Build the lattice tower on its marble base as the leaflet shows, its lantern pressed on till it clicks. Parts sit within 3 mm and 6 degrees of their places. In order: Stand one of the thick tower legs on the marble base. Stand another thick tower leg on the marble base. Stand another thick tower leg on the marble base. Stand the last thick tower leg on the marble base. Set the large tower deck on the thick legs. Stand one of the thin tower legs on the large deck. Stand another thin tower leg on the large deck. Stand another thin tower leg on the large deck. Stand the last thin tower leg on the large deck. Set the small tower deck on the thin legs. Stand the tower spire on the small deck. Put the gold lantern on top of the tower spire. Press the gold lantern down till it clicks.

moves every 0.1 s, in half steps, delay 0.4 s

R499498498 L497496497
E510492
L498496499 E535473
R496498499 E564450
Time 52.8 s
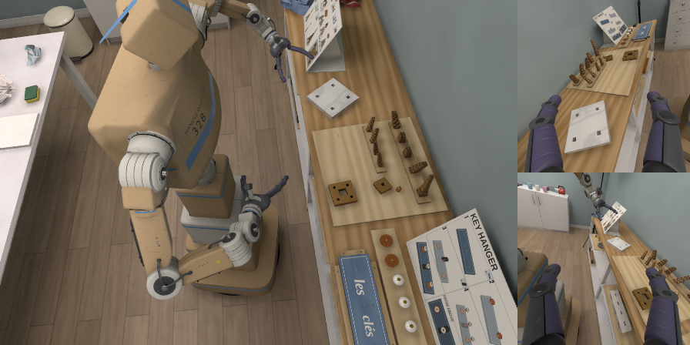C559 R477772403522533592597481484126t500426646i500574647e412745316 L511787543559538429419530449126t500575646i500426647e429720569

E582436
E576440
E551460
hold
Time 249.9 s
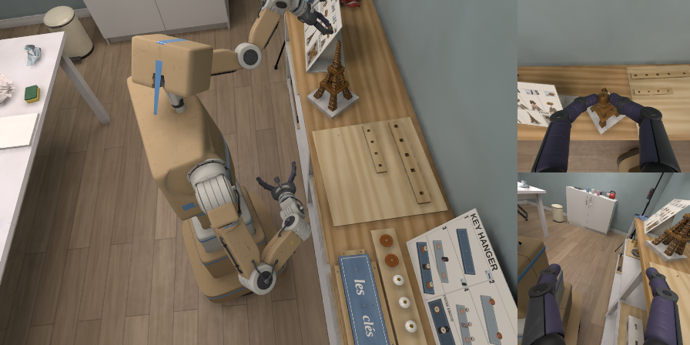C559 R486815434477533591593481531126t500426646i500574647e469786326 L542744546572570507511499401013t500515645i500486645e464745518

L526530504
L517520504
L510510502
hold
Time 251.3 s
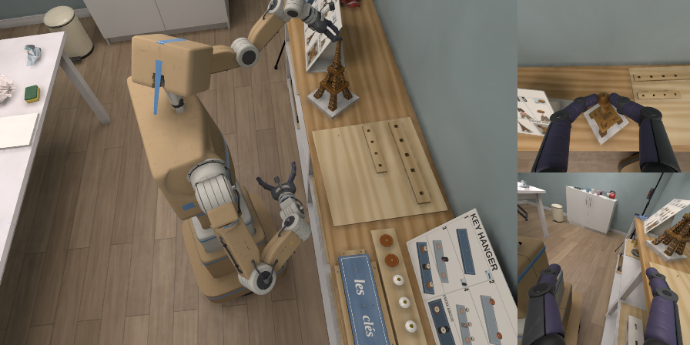C559 R486815434477533591593481531126t500426646i500574647e469786326 L552754548572569507511499401013t500515645i500486645e460748527

L496502500
L496506500
L496508500
L496510500
L496510500
L496514500
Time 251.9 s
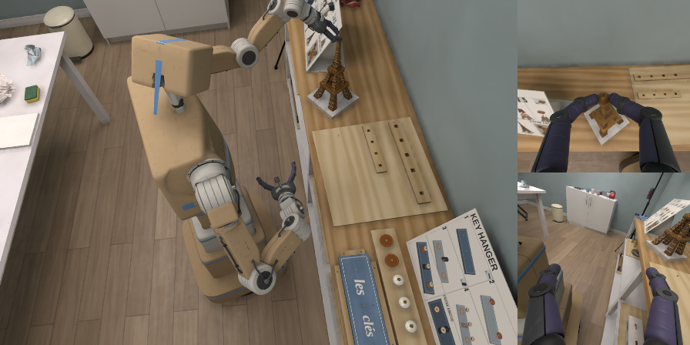C559 R486815434477533591593481531126t500426646i500574647e469786326 L552755548572569507510500400013t500515645i500486645e460749527

L496496502
hold
hold
hold
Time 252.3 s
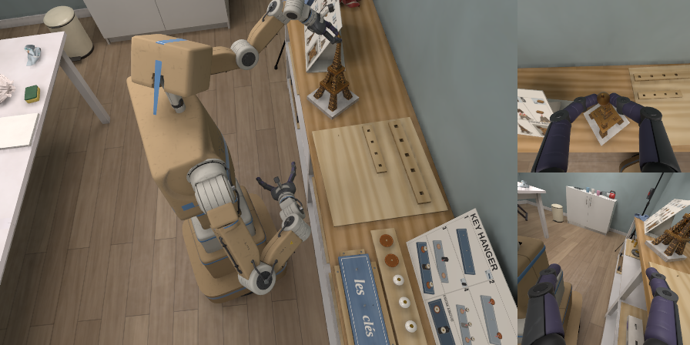C559 R486815434477533591593481531126t500426646i500574647e469786326 L551757547572569507510500400013t500515644i500485645e459751527

hold
hold
L496494502
L496492502
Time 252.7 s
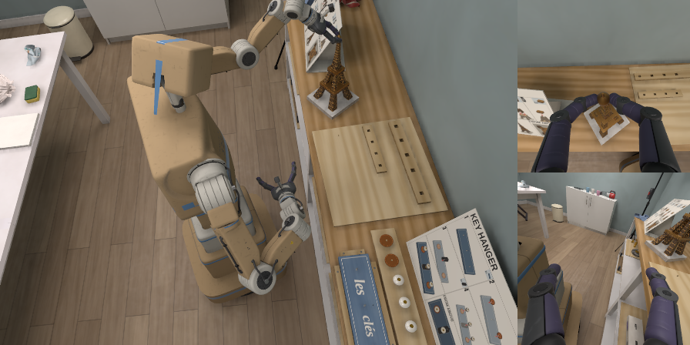C559 R486815434477533591593481531126t500426646i500574647e469786326 L551756548572569507510500400013t500515644i500486645e460750527

hold
hold
hold
hold
hold
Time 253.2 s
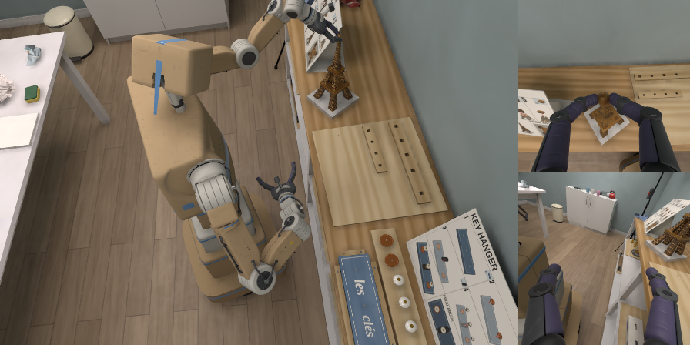C559 R486815434477533591593481531126t500426646i500574647e469786326 L551755548572569507510500400013t500515644i500486645e460749527

hold
L497498497
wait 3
L496496502
L496494500498498501500
hold
L497502499
L497508499
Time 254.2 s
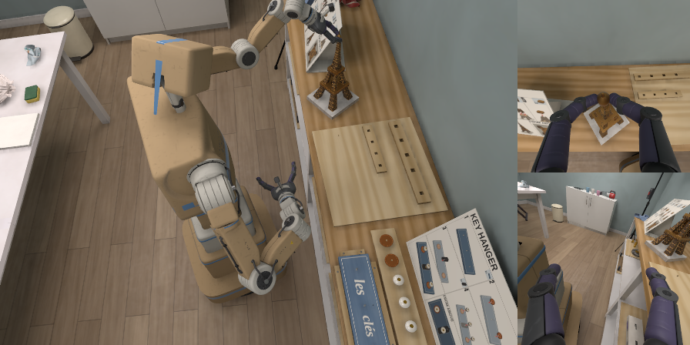C559 R486815434477533591593481531126t500426646i500574647e469786326 L552755548572569507510500400013t500515644i500486645e460749527

L496510500
L496508500
L496508500
L496506502
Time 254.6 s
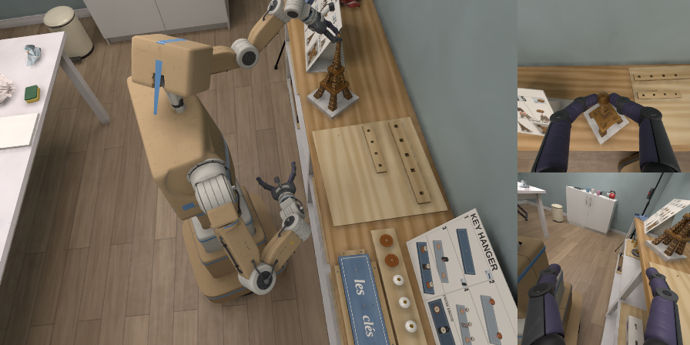C559 R486815434477533591593481531126t500426646i500574647e469786326 L552756547571570507511499401013t500515644i500486645e460749527

hold
hold
L496500500t500482492i500527487
L496496500t500494498i500510497
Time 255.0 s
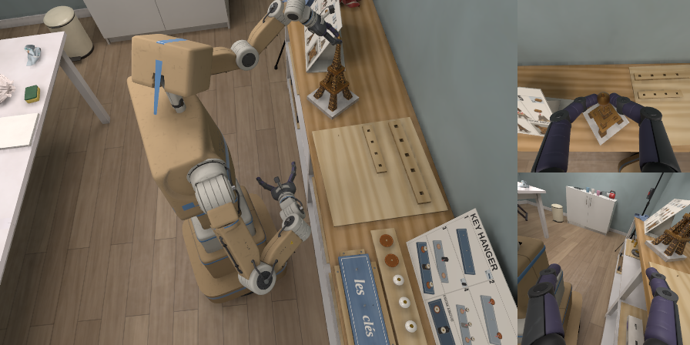C559 R486815434477533591593481531126t500426646i500574647e469786326 L552758547572569507511499401013t500515644i500486645e460751527

Lt500501500i500499500
Lt500503500i500497500
Lt500504500i500495500
Lt500509500i500491500
Lt500509501i500491501
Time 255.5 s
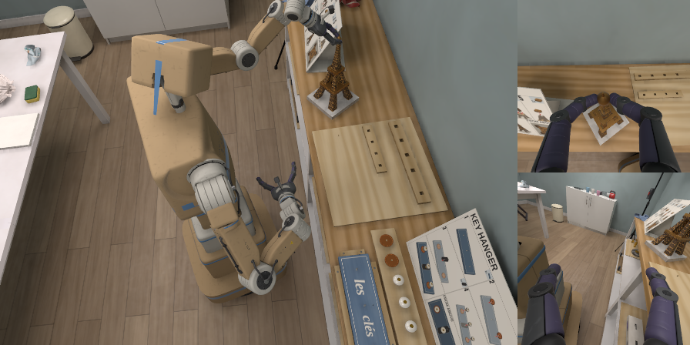C559 R486815434477533591593481531126t500426646i500574647e469786326 L552757547571570507511500401014t500516645i500485646e460750526

Lt500505501i500494501
hold
hold
L513482501501500493500
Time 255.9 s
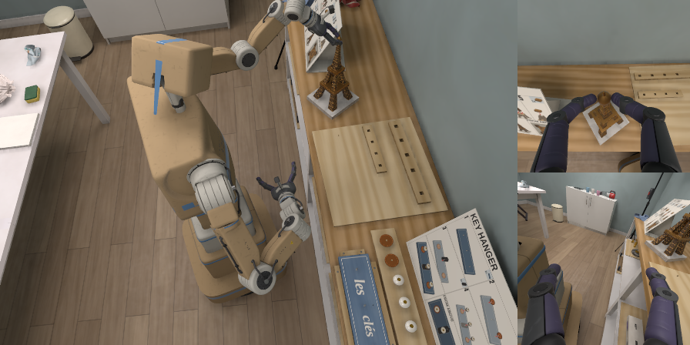C559 R486815434477533591593481531126t500426646i500574647e469786326 L552758547571570507511499401028t500523645i500478646e460751526

L530468500502500484500t500501500
L540468498501500473500
L546476495504500463500
L548484495504500459500
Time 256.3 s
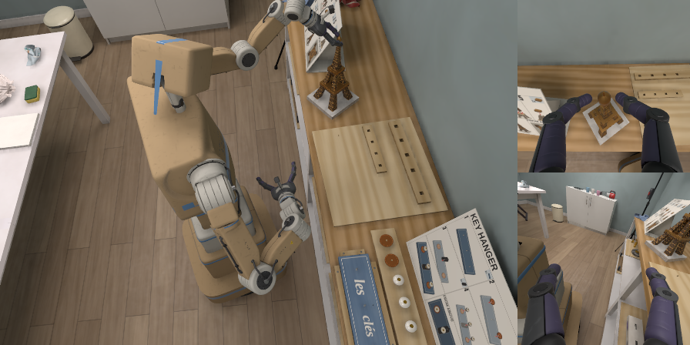C559 R486815434477533591593481531126t500426646i500574647e469786326 L552757547572569507511499401035t500526646i500474647e460750527

L548486495504500459500
L550484494505500456500
L549484492505500456500
L547484493506500458500
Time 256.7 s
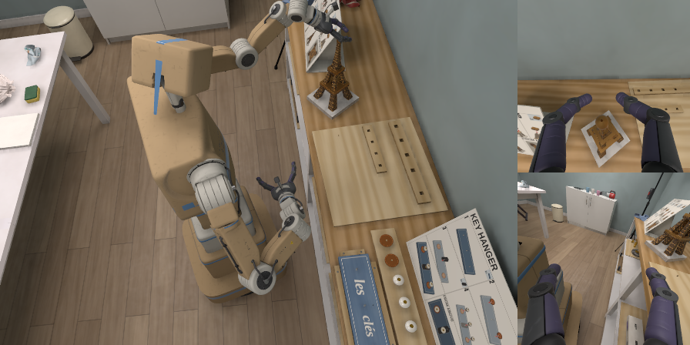C559 R486815434477533591593481531126t500426646i500574647e469786326 L562752547584554509511499401036t500527646i500474647e458753529

L546486495504500459500
L540488496504500463500
L531492497504498470500
L514502498504498483500
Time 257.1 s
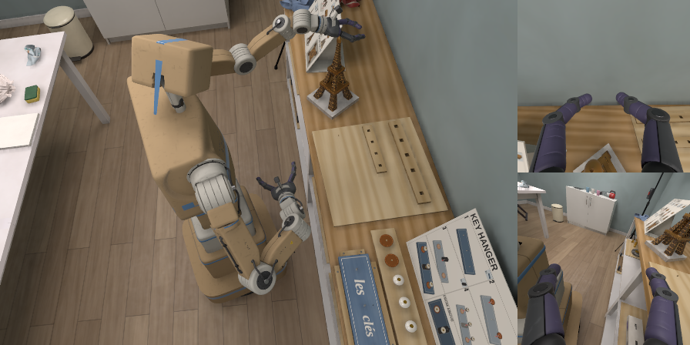C559 R486815434477533591593481531126t500426646i500574647e469786326 L574748545596528510510499401036t500527646i500474647e457758527

L502512499501500493500
L496514500
L494514501
L496512500
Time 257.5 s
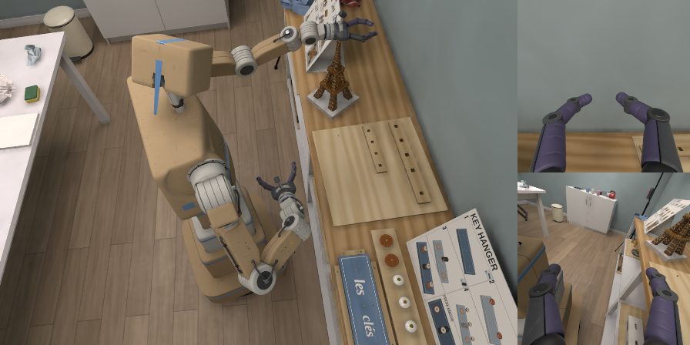C559 R486815434477533591593481531126t500426646i500574647e469786326 L582747545599505510510500401036t500527646i500474647e459757524

L496514502
L496518502
L494522502
hold
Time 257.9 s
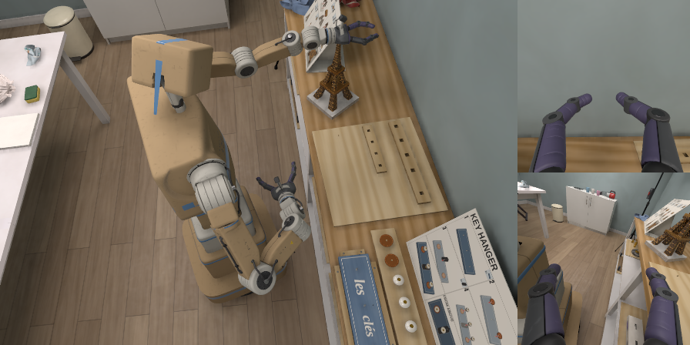C559 R486815434477533591593481531126t500426646i500574647e469786326 L583749544599504510510500401036t500527646i500474647e458757524

hold
L496514502
hold
hold
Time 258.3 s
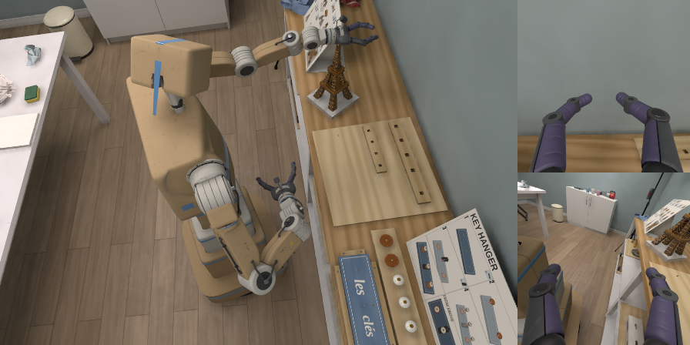C559 R486815434477533592593481531126t500426646i500574647e469786326 L582751544599507510510501401036t500527646i500474647e459756524

L494502501
L494492501
L496482502
L494472501
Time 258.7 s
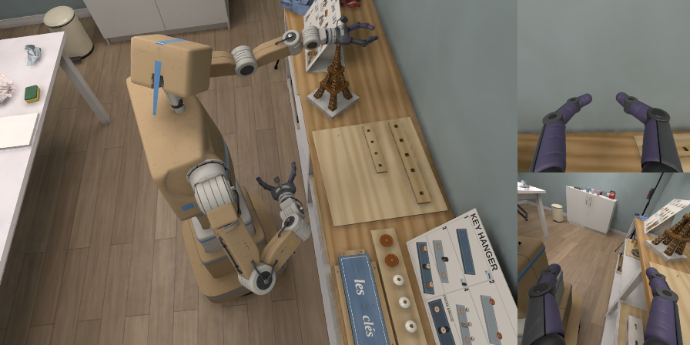C559 R486815434477533592593481531126t500426646i500574647e469786326 L583751544599508510510501401036t500527646i500474647e459756524

L482456499
L468446496e485518511
L436458493e469552518
L402474490e449580518
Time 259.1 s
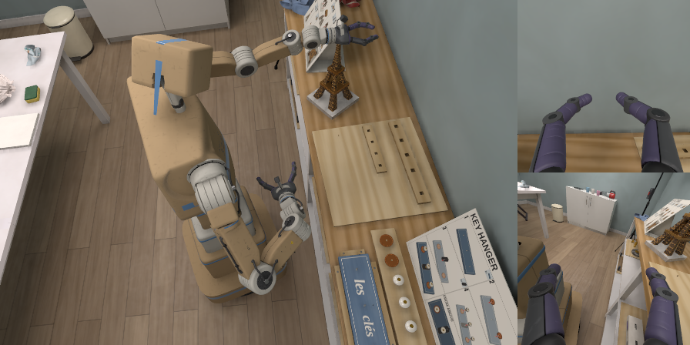C559 R486815434477533591593481531126t500426646i500574647e469786326 L583749545599506510510500401036t500527646i500474647e459756524

L383484492499500498500e439584516
L380484491e442570512
L382484490e446558511
L387484490e451546508
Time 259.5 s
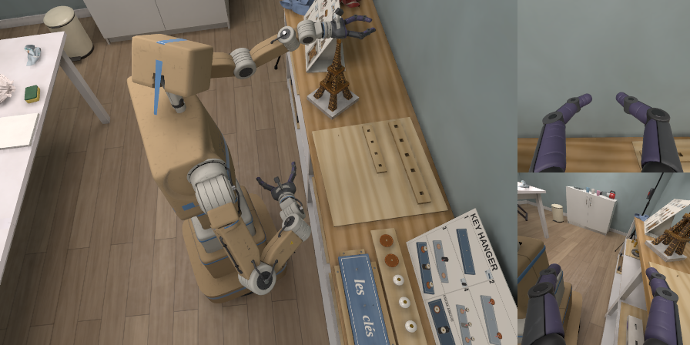C559 R486815434477533591593481531126t500426646i500574647e469786326 L573741543599504511511500401036t500527646i500474647e452768527

L401486493e462532508
L419490494e471520508
L450494496
L482498499
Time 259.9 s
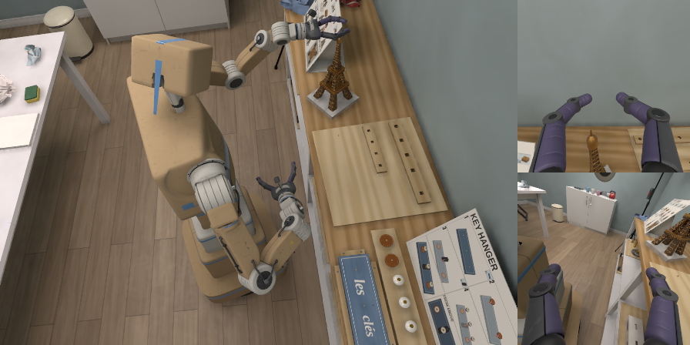C559 R486815434477533591593481531126t500426646i500574647e469786326 L549738541599503511511499401036t500527646i500474647e440781529

hold
hold
hold
hold
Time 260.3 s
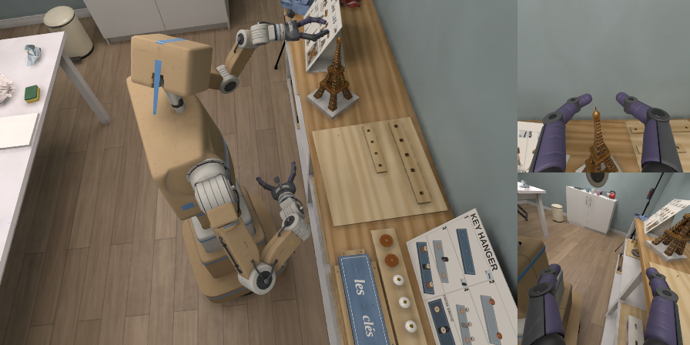C559 R486815434477533591593481531126t500426646i500574647e469786326 L535736540599503511511499401036t500527646i500474647e436784530

L497494499
hold
hold
hold
hold
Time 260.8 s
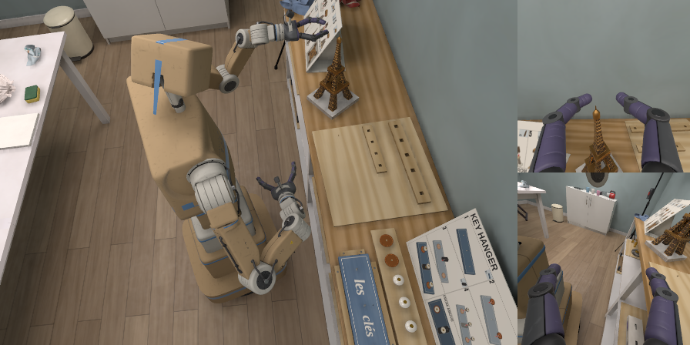C559 R486815434477533591593481531126t500426646i500574647e469786326 L535736540599503510510500401036t500527646i500474647e436784530

hold
hold
hold
hold
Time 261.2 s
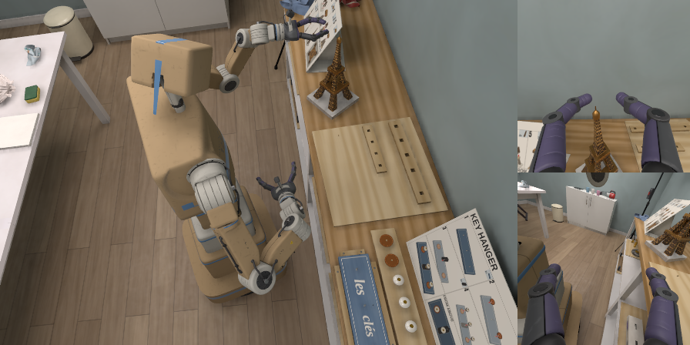C559 R486815434477533591593481531126t500426646i500574647e469786326 L535736540599503510510499401036t500527646i500474647e436783530

hold
hold
hold
hold
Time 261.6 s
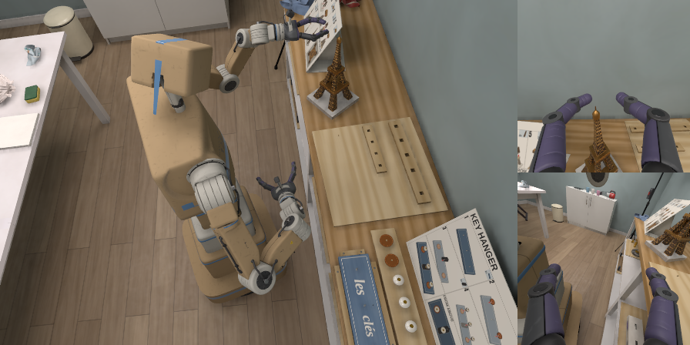C559 R486815434477533591593481531126t500426646i500574647e469786326 L535736540599503510510499401036t500527646i500474647e436783530

done
